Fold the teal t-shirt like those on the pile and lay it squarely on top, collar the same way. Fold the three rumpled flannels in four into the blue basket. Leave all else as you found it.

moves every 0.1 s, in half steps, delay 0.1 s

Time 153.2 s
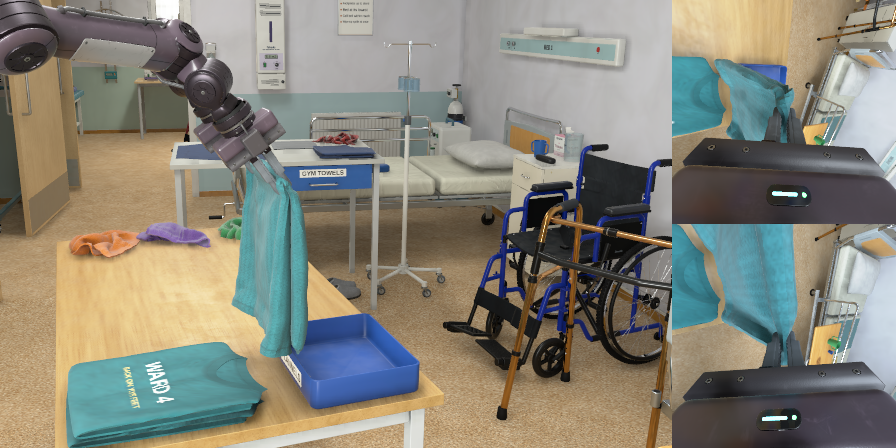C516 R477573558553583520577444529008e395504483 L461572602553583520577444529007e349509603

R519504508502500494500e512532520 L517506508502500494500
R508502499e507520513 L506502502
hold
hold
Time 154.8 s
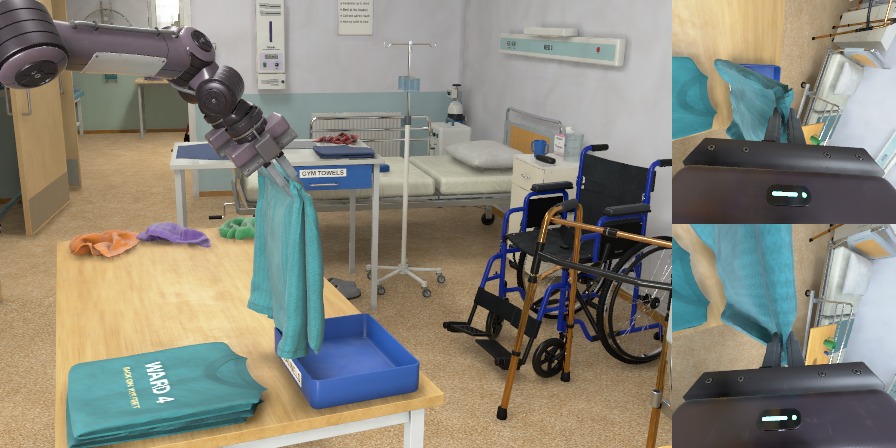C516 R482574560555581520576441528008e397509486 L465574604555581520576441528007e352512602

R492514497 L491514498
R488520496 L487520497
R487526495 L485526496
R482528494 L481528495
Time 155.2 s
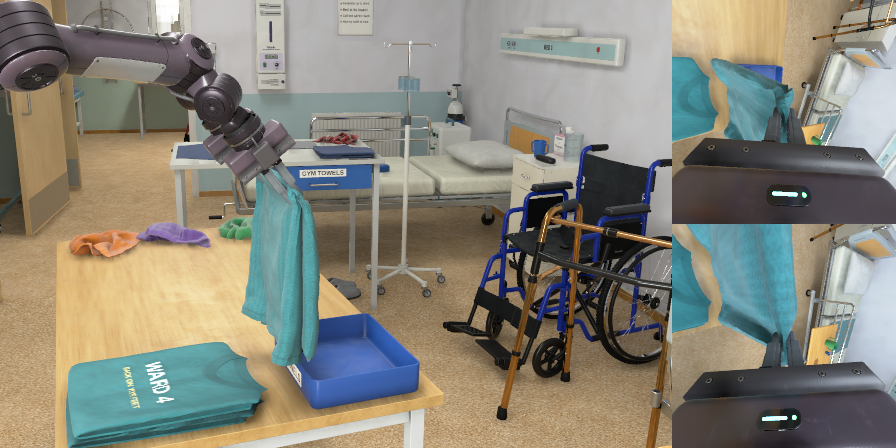C516 R480578560555581520576441528008e397510485 L464578604555581520576441528007e351513603

R481528492 L479528494e501506506
R479524491 L478526493
R475522490 L476522491
R473520489 L473520492
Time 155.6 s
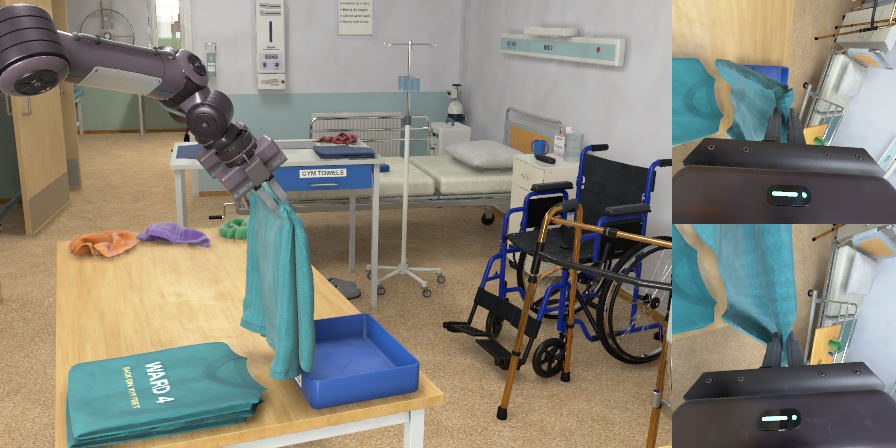C516 R477584558555581520576441528008e399511482 L460584602555581520576441528007e350513606

R473518489500500497500 L472518491
R470516489 L470516489501500498500
R470514489 L467514490
R470512489501500498500 L467512490500500497500
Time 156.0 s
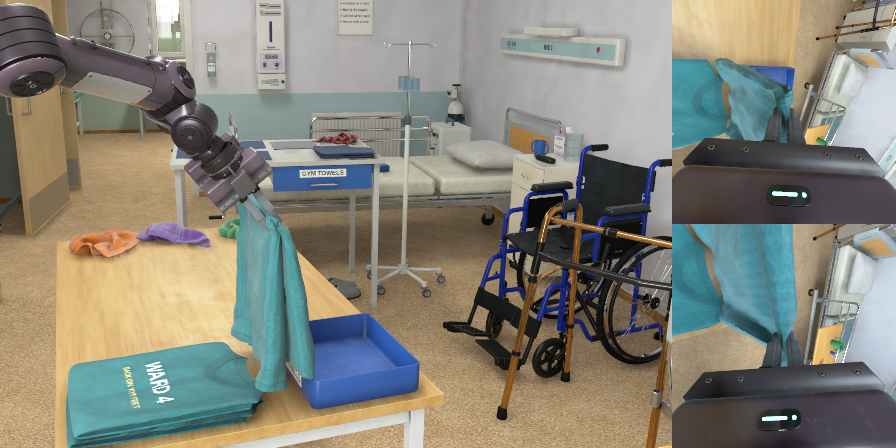C516 R471589556556580520575440528008e399511478 L455589600556580521575440527007e348513610

R469512488 L469512491
R469512488 L470512489
R470512487 L469512488501498498500
R469510488 L469510488
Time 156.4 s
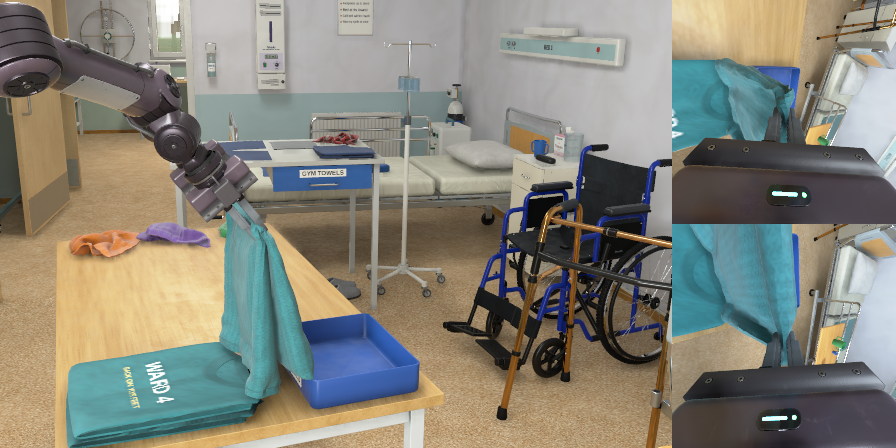C516 R465592554557580521575440528008e400511474 L448592598557580521575440528007e345513614

R467508487500500497500 L467508490
R467508487 L467508490e493496505
R469508488 L466508488
R469508488 L467508490501500498500
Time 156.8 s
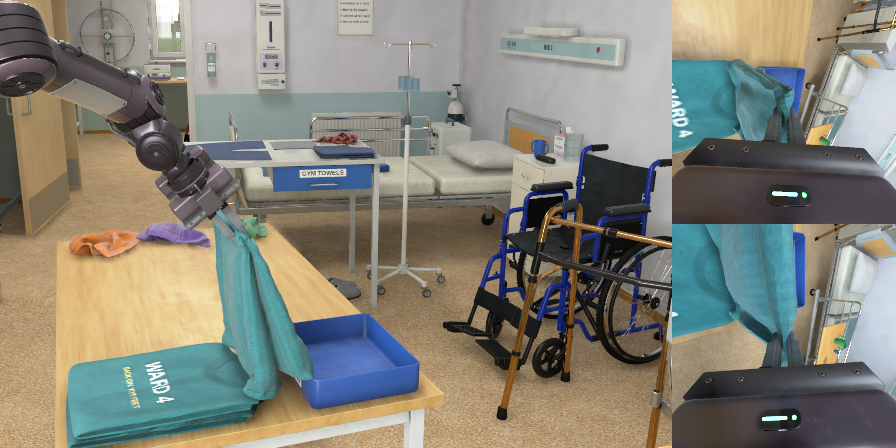C516 R458594551557579521574439528008e400510470 L442594595557579521574439528007e342512617

R467508487 L469508488
R467508487 L469508488
R469506488501500498500 L469506488
R473504492 L472504491
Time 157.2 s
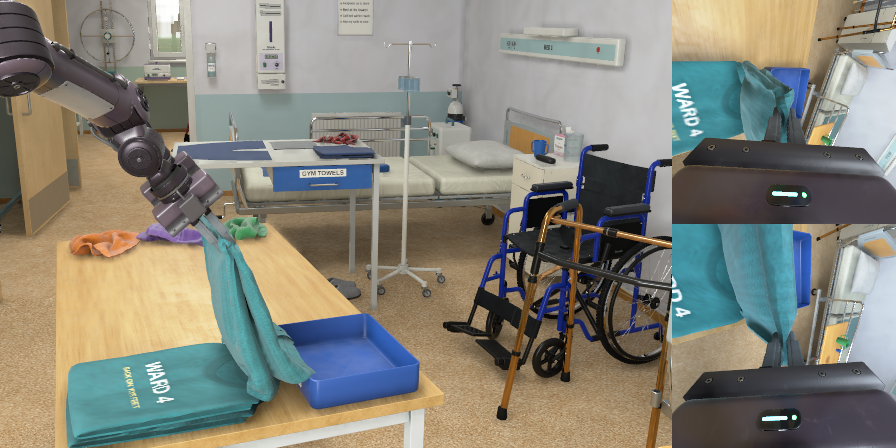C516 R452596549557579521574439528008e400510467 L435596593558579521574439527007e340512619

R481502492 L479502494
R488500496 L490500497
L496500499
hold
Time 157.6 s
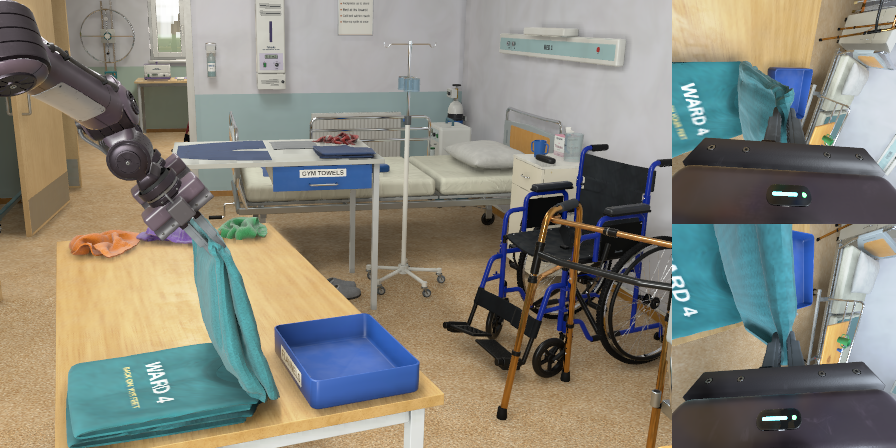C516 R448597548558579521574438527008e399510466 L432597592558579522574439527007e339512620

hold
hold
hold
hold
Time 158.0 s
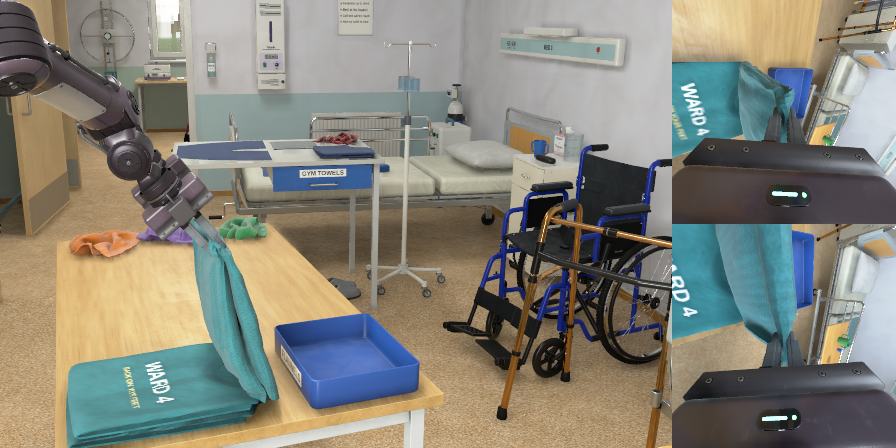C516 R449597548558579521574439527008e399510466 L432597592557579522574439527007e339512620

hold
hold
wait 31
R491506495 L490504497500500497500
R484514495500500497500 L482512494
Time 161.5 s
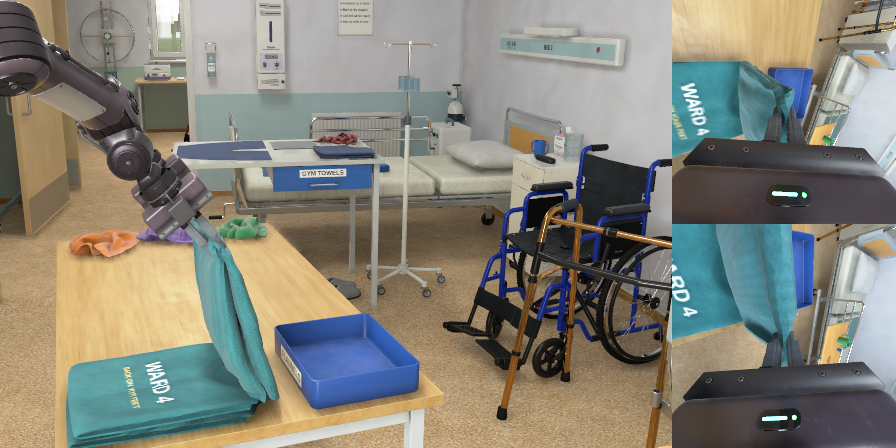C516 R449597548558579521574439527008e399510466 L432597592557579522574439527007e339512620

R476522491501500496500 L476522491502500497500
R469528488 L470528489502500497500e506508499
R467530487501500496500 L467532487501500496500e504508501
R468532485 L467532487
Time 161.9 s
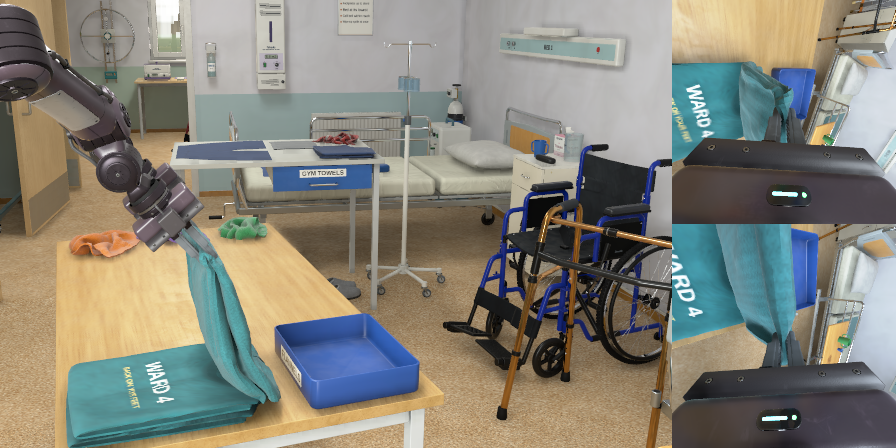C516 R444602546559578522573437527008e400511465 L428602590559578522573437527007e339513621

R467532487502500497500 L466532488501500498500
R469532488502500497500 L467530490502500497500
R469532488 L469532488501500496500
R467532487500500497500 L467534487501500496500
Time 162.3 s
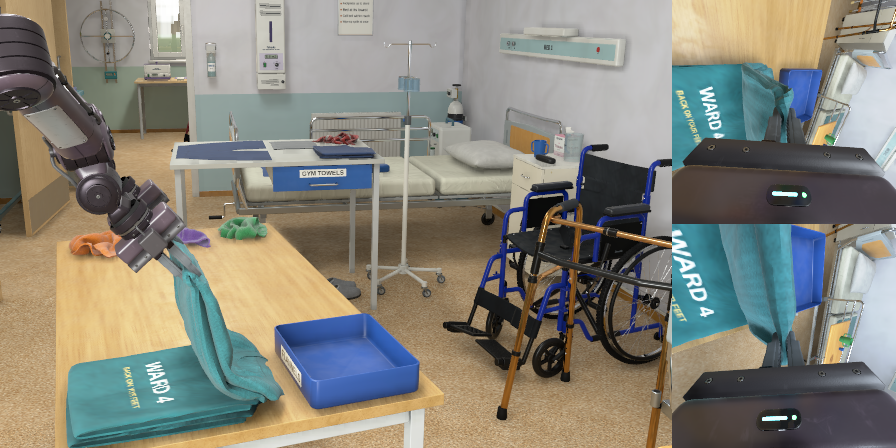C516 R438609544561576523571435526008e401514465 L421609588561576523571435526007e340516622

R469530488501500496500 L467532490
R467530490501500496500e512536501 L467530490502500497500
R467532490501500496500e512538501 L469530488501500496500
R467532487 L469532488
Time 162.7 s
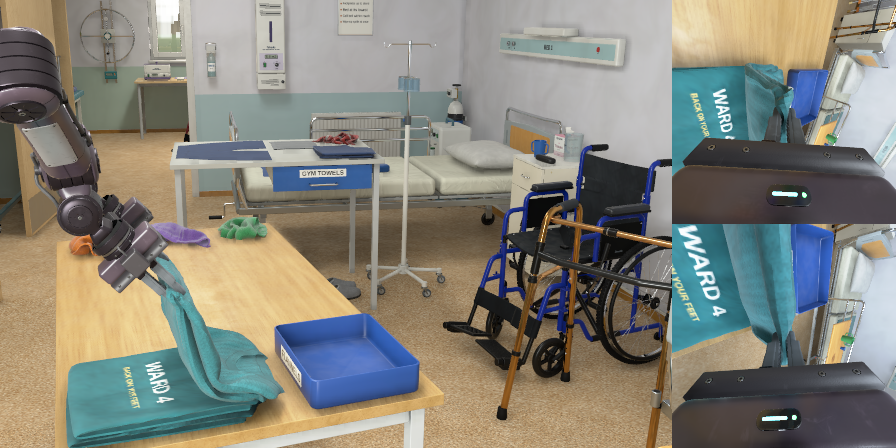C516 R431617541563574523570433526008e403519467 L414617585563574523570433525007e341520622

R469532488501500496500 L469532488502500497500
R469532488 L469532488e509542505
R467532487502500497500 L467532490501500496500
R469532488e509540505 L467530490
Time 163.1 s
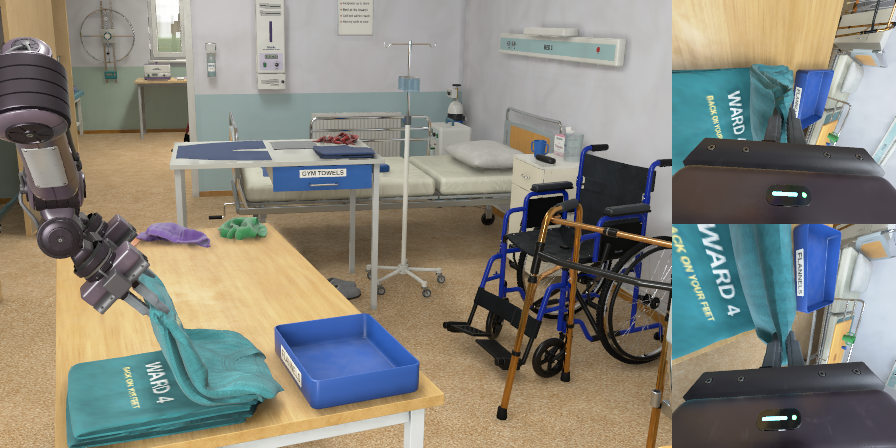C516 R424624539564573524568431525008e405525469 L408624583564573524568431525007e343526623

R467530490501500496500e508550499 L469530488501498496500
R470532487e506544502 L467532487
R470532487500500497500 L467532487502500497500
R469532488501500496500 L469532488e503542502
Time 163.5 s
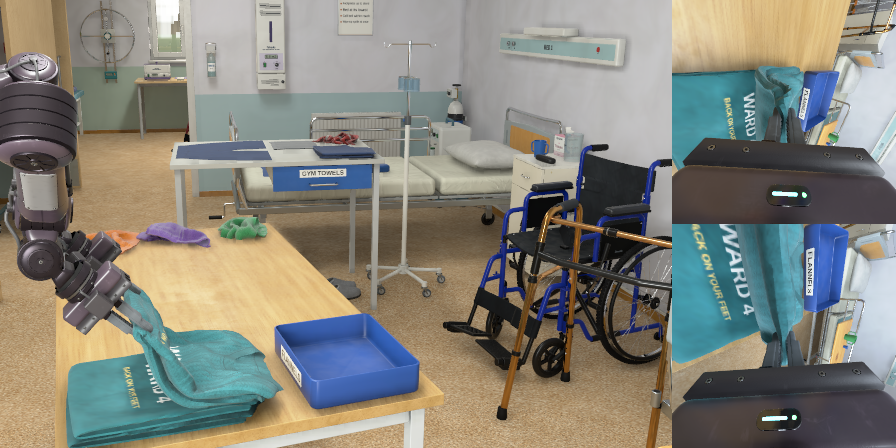C516 R418632536566571524567430525008e406534470 L401632581566571525566429525007e345532622

R466532488 L467532490501500496500e498548509
R466532491501500496500 L469532491e498542506
R467530490501500496500 L469532488501500496500e505532491
R467530487502500497500 L469530488
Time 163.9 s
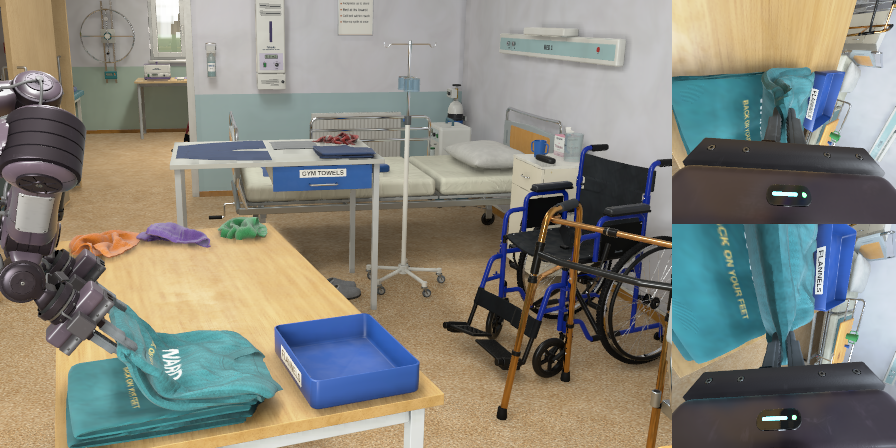C516 R411639534568569525565428524008e406542473 L395639578568569525565428524007e345542623

R468532485502500497500 L468530485502500497500
R470532487501500496500 L467532487502500497500
R469530488501500496500 L469532488501500496500
R467530490501500496500 L469530488501500496500
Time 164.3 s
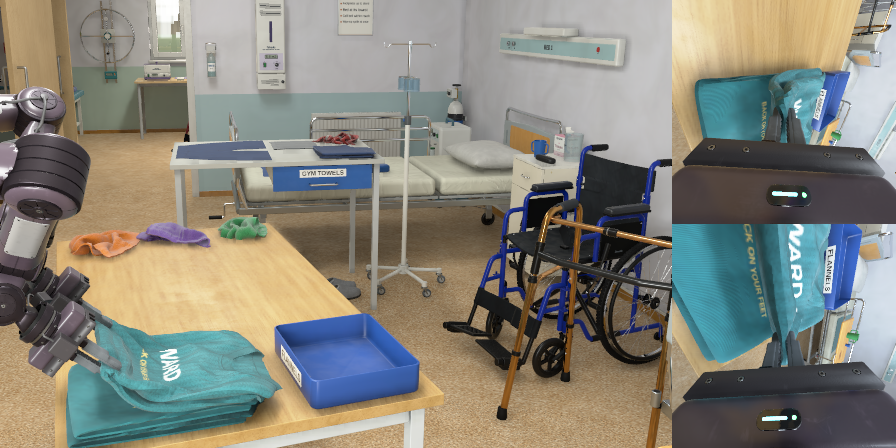C516 R405646531569567526563426524008e405551476 L388647576569567526563426523007e347549620

R466532488501500496500 L467530487501500496500
R466530488 L469530488501500496500
R473522489501500496500 L475524490
R481516492 L481516492501500498500
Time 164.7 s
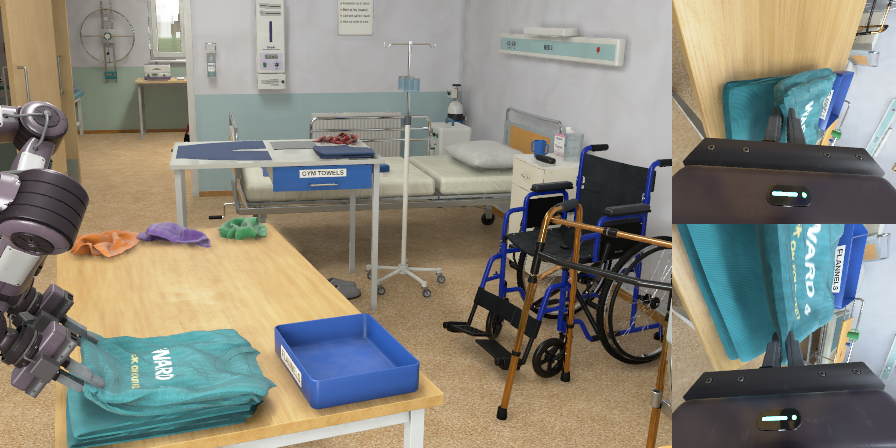C516 R398654529571565526561424523008e403562476 L382654573572565526561424523007e348556617

R490508497 L488508496
hold
hold
hold
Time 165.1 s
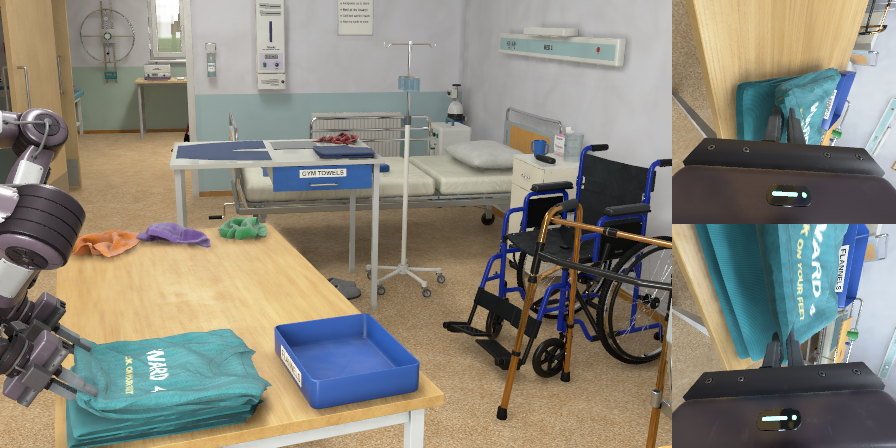C516 R396656528572564526560423523008e402566476 L379656572572564526560423522007e348559616

L498498499
hold
L498498499
L500498497
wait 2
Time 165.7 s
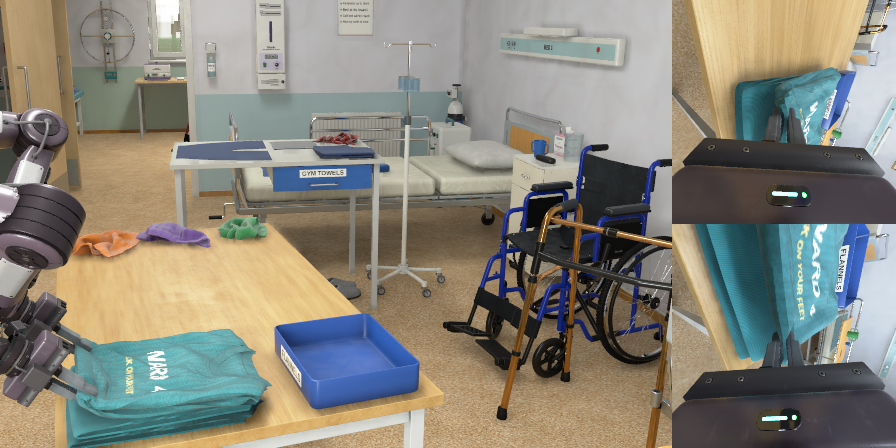C516 R396656528572564526560423523008e402566476 L380656572572564526560423522007e348559616

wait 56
R492502497 L494502498
R488506496 L490504497
R488506496 L488506496
R488506496 L490506497
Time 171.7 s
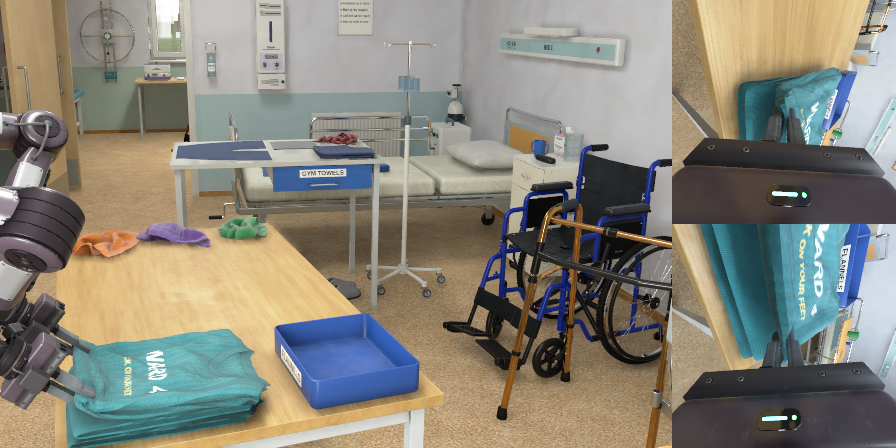C516 R395657528572564526560423523008e402567476 L379657572572564526560423522007e348560615

R488506496 L490506497
R490506497 L490506497
L492504497
R496500499
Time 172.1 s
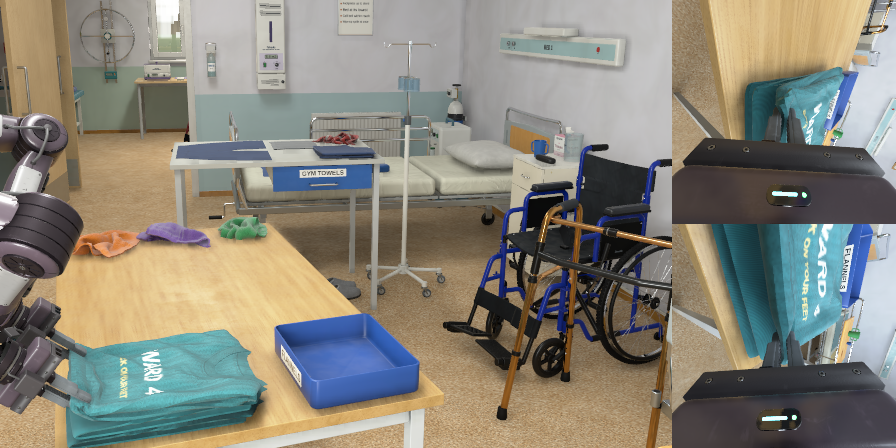C516 R393659527572564526560423523008e401569476 L377659571572564526560423522008e348561615

hold
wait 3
R498498499500500500522 L498498499500500500522
hold
R496498499
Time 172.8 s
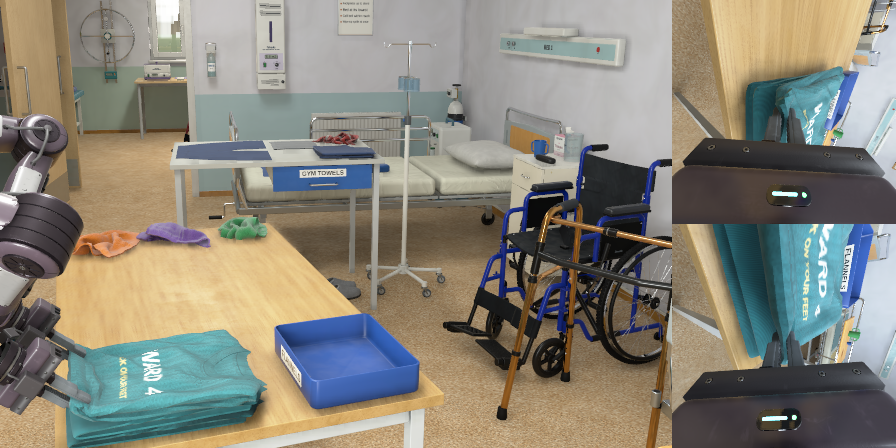C516 R393659527572564526560423523008e401569476 L377659571572564526560423522008e348561614

hold
hold
hold
hold
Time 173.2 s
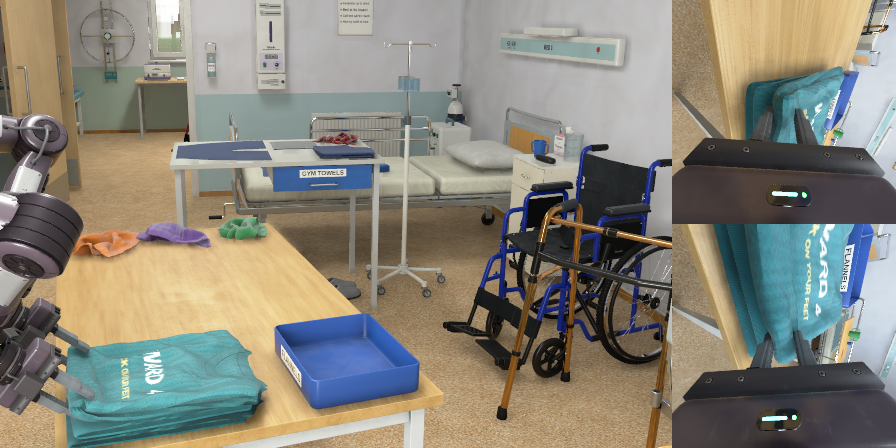C516 R393659527572564526560423523030e401569476 L377659571572564526560423522030e348561614

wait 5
R496498499 L496498499
R485496496499500504500 L484496495499500504500
R472492491497500510500 L473494489498500509500
R463486486494500518500 L463488486495498516500
R458480485491500524500e490522429 L460480484491500524500e447522548
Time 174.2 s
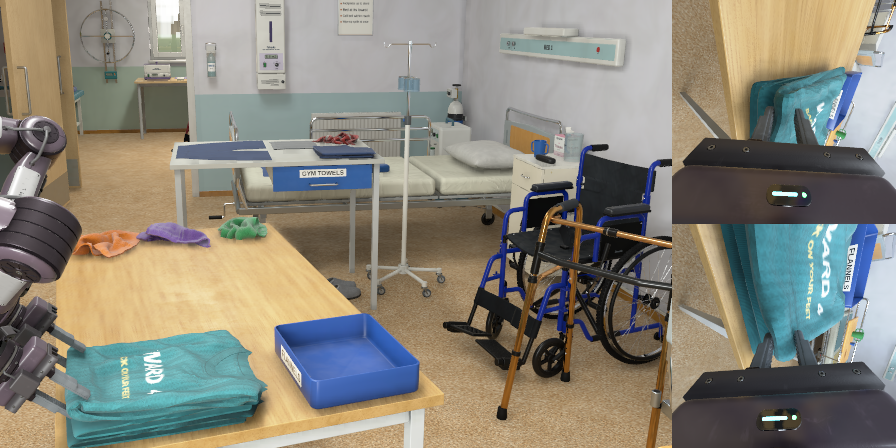C516 R390658526569567526563426524030e400570473 L374658570570567526563426523030e345563617

R465472490490500525500e479532413 L465474486489500527500e437526547
R477466494491500528500e478526434 L479466488488500529500
R490462497491500528500e518466504 L491462495489500527500
R500458497490500525500e539422531 L499460504490500525500
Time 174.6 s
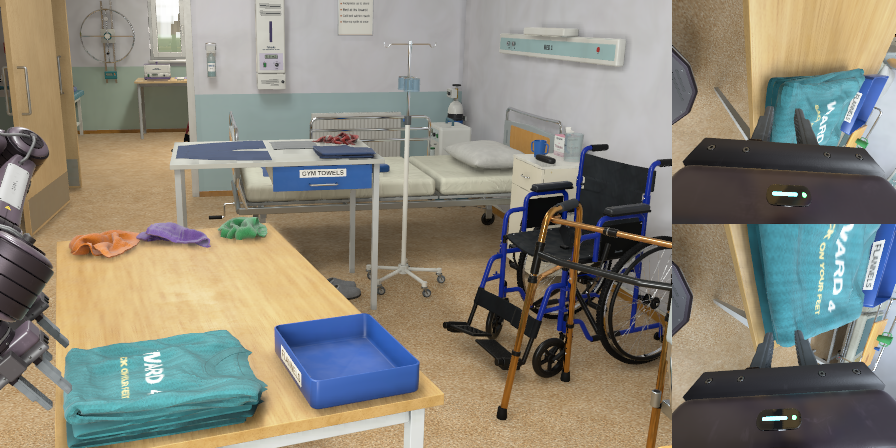C516 R383653524554581520576442528030e396577456 L367653567554581520576442528030e331571628

R507452498489500524500e536412516 L504454508491500524500e515466507
R508446496490500525500e527410498 L505446509493500525500e527436508
R511442496491500524500e520408490 L505440507493500525500e526418513
R511442496491500521500e513410487 L505440507493500522500e518412516
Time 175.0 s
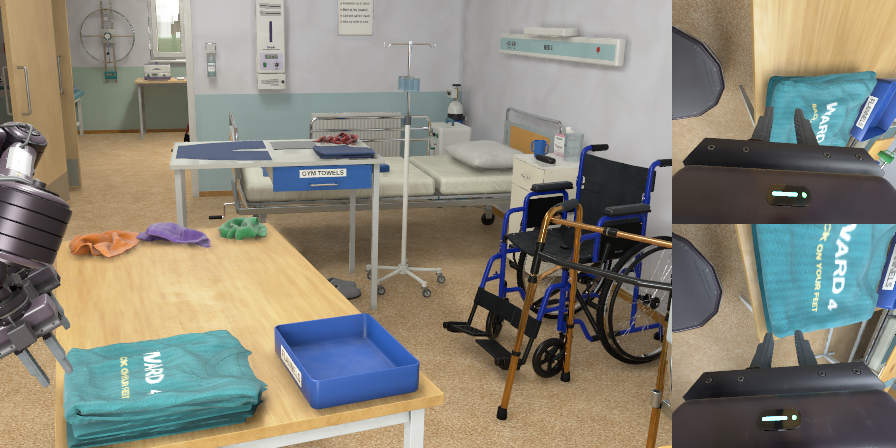C516 R385643523537592514586460532030e404559460 L368643569538592514586460532030e332565630

R512442497492500519500e505412487 L510442510492498519500e509414512
R520444500494500518500e500416484 L515446514495500516500e504418508
R526448503495500513500e494420488 L520448516495500513500e498422509
R529448502496502512500e491424488 L524448519496500512500e492424504
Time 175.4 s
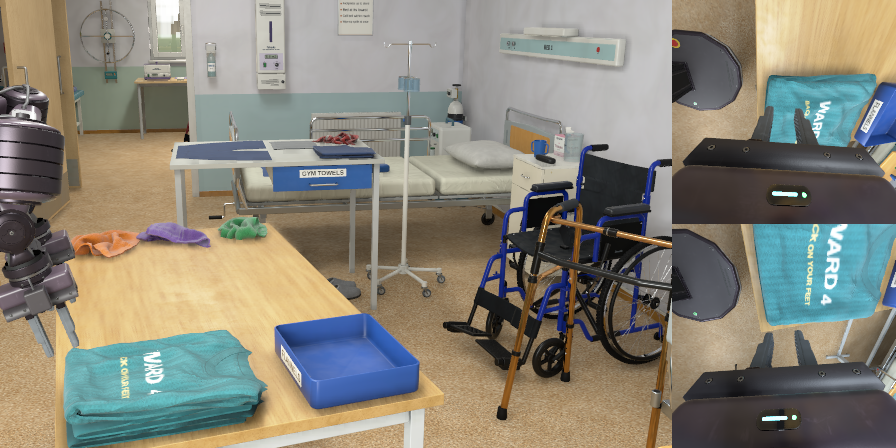C516 R388630523523597509591475534030e405539457 L371630572524597509591475533030e334546633

R530448501496502512500e487432487 L524448519496500512500e492426501
R532448502496500512500e487442487 L524448519496500512500e491428495
R533450500495500509500e486448492 L525450520497500510500e491432493
R533450500495500509500e488458493 L525450520495500509500e491434488
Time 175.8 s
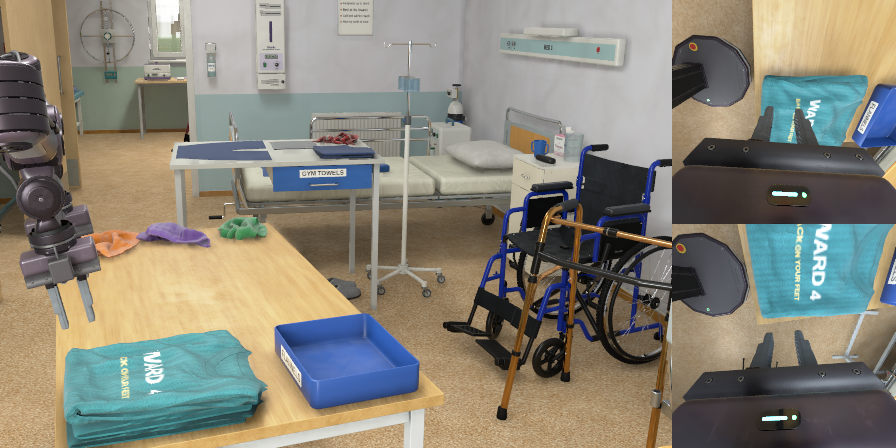C516 R396619523515599505593484534030e403524454 L376619576515599506593484534030e332529633

R527458501497500508500e490468497 L522458517497500508500e493442487
R520470500498500506500e489468501 L517468514498500506500e497456485
R510482500e492476504 L508482506e499474489
Re498490503 L502492501
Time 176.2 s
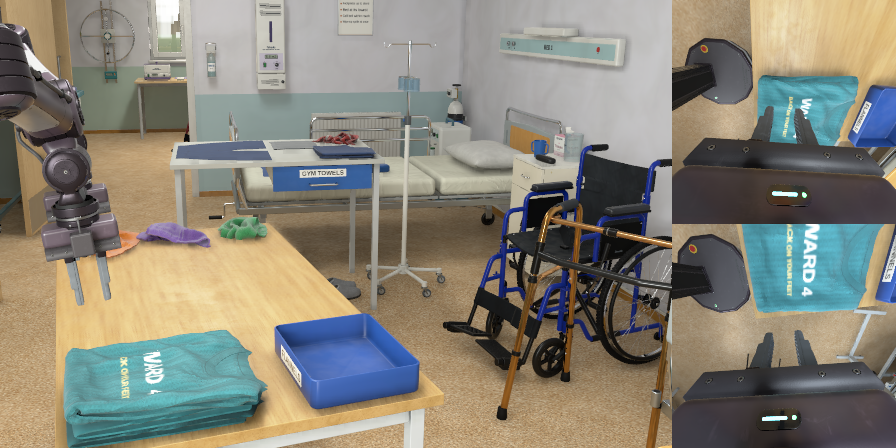C516 R402610524509600503593491535030e400515453 L382610580509600503593491534030e330516630

hold
hold
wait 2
R498500499
R498510499e500512503 L496510499e503512500
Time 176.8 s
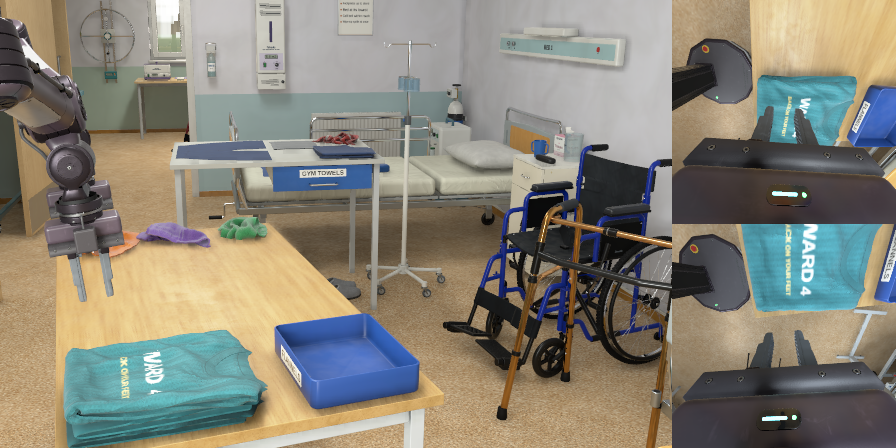C516 R403609524508600503593491535030e399514453 L382609580508600503593491534030e330515630

R497524500e500526503 L496524499e503528500
R497536500e500540503 L498538499e504540498
R498546499e503546502 L500546500e504546498
R498550499e503548502 L498550499e506548499
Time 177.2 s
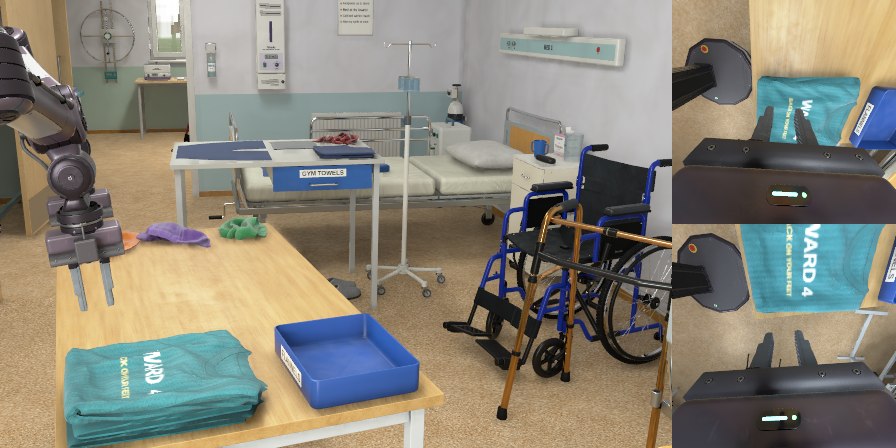C516 R403614524508600503593491535030e399519453 L382614580508600503593491534030e330520630

R498546499e503546502 L498546499e504546498
R497542498e502544501 L497542500e503544500
R497538498e502540501 L497536500e503542500
R497534500e500538503 L498534499e503538500
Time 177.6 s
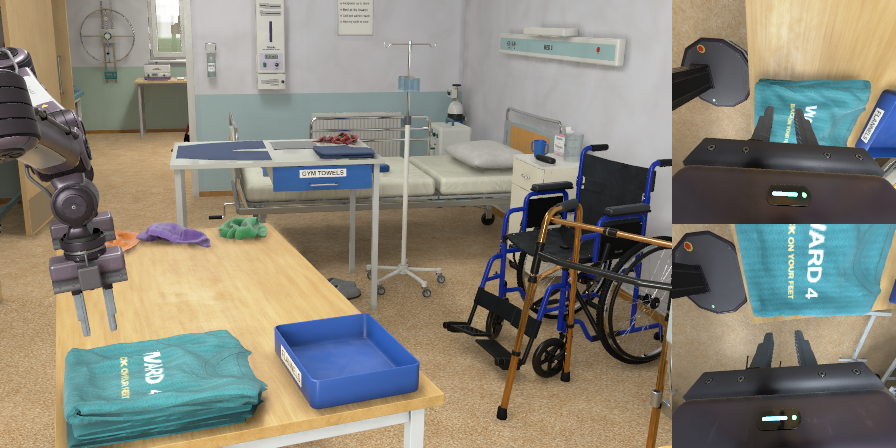C516 R403625524508600503593491535030e400529453 L382625580508600503593491534030e331530630

R497536500e500540503 L498536499e502538497
R498538499e500542503 L498538499e501542498
R498534499e500540500 L498534499e501540498
R498522499e498530499 L497522500e498530499
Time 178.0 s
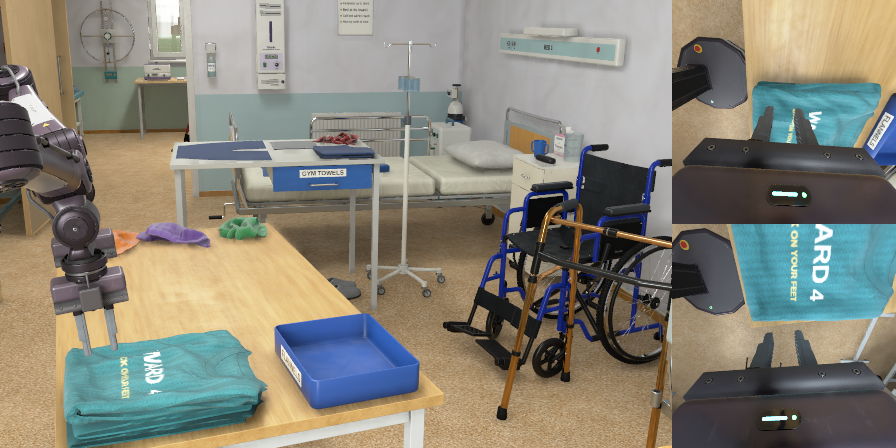C516 R403634524508600503593491535030e400538453 L382634580508600503593491534030e331539630

hold
hold
R497498500
hold
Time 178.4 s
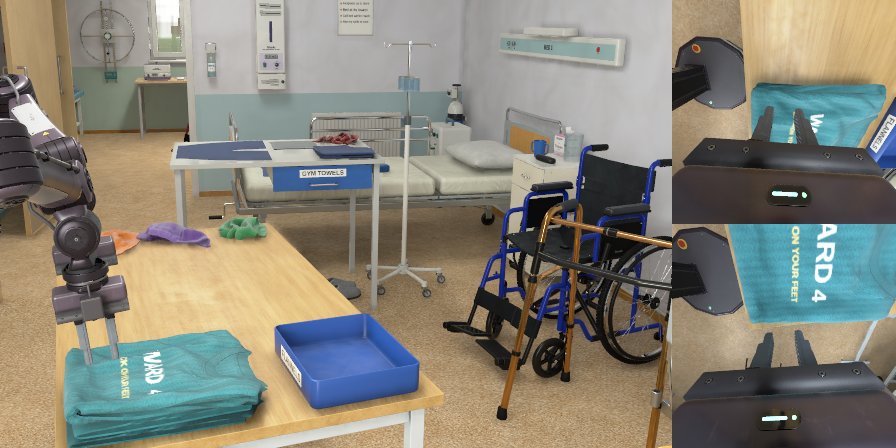C516 R403636524509600503593491535030e399541453 L382636580509600503593491534030e330542630

L498500499
R503500500500500500540 L502500501500500500540
R516502500 L513502510500500500540
R533504500500500503500 L526504523499500502540
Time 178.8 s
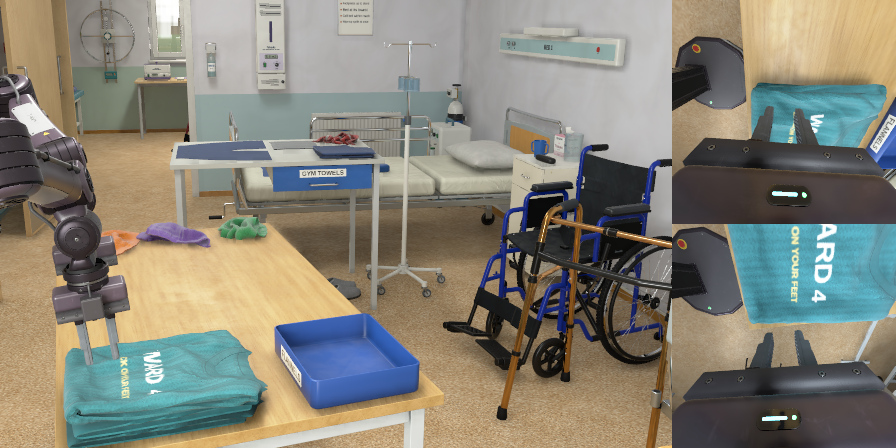C516 R403636524508600503593491535030e399541453 L382636580508600503593491534030e330542630

R554508502 L541508535499500504540
R570512501498500503500 L554512542499500504540
R573514501498500503500 L557514544499500502530
R571514500500500503500 L555514543499500502500
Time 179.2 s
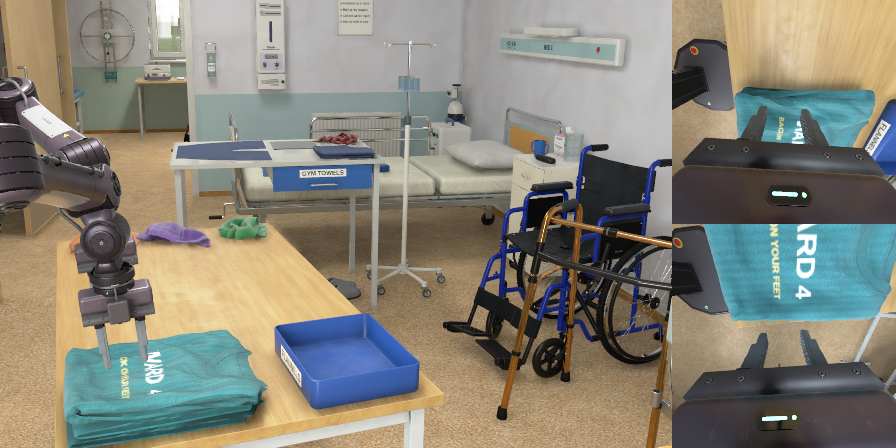C516 R415638524506600502594494535054e400543454 L391638587506600502594494535055e333544629

R568514500500500503500 L552512544499500504500e530508478
R567516502499500504500 L552516541499500504500e534510473
R567520502499500504500 L555520540499500502500e538516471
R568524505498500503500 L555526540499500504500
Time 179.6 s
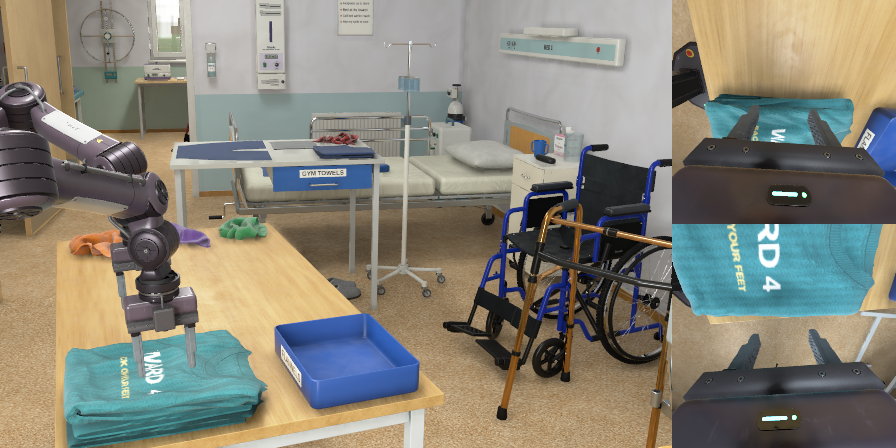C516 R431642525503600501594497535070e402546459 L404642597503600501594497535070e338547625

R562534505498500503500 L550534537
R556542506 L545542530499500502500
R549548505 L541550525
R541554506 L535556520
